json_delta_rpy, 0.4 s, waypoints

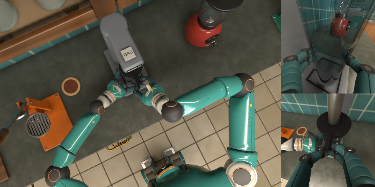R 537 -51 1120, 69 18 -70, 26 -97 0, 0, tips 0 -5 145, 12 4 146, -12 4 146. L 612 -55 992, 37 -88 -30, -92 -39 0, 67, tips 0 46 146, 12 -38 147, -12 -39 147. Camera 376 21 2043, 13 -6 -99, -44 -90 0

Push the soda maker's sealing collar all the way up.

{"right": {"position": {"x": -0.3, "y": -0.3, "z": 19.1}, "rotation": {"roll": -0.1, "pitch": 0.0, "yaw": 0.0}, "thumb": {"thumb_x": 0.0, "thumb_y": 14.6, "thumb_z": -7.6}, "index": {"index_x": 0.0, "index_y": -12.5, "index_z": -5.5}, "middle": {"middle_x": 0.0, "middle_y": -11.6, "middle_z": -5.5}}, "left": {"position": {"x": 0.3, "y": 0.3, "z": 0.1}, "rotation": {"roll": -0.1, "pitch": 0.0, "yaw": 0.1}, "grip": 0.41, "thumb": {"thumb_x": 0.0, "thumb_y": -17.7, "thumb_z": -1.8}, "index": {"index_x": 0.0, "index_y": 16.1, "index_z": -2.2}, "middle": {"middle_x": 0.0, "middle_y": 16.2, "middle_z": -2.2}}}
